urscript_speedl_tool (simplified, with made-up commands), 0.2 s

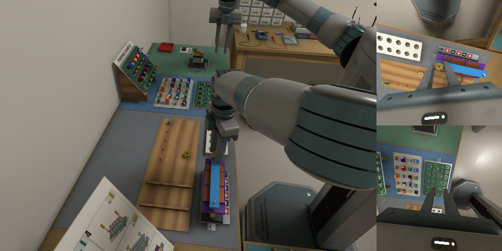R 159 434 1000, -1 100 -1, 99 1 -11, 28. L 105 559 494, 0 100 0, 26 0 -96, 33. Base. Camera 669, 2 67 75, 100 -3 0

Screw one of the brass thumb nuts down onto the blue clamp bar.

right: speedl(in_tool([0.000, 0.000, 0.000, 0.00, 0.00, 0.00]), a=5)
right: rq_move(200)
left: speedl(in_tool([0.002, 0.000, 0.001, 0.00, 0.00, -1.96]), a=5)
left: rq_move(189)
set_base([0.000, 0.000, 0.00])
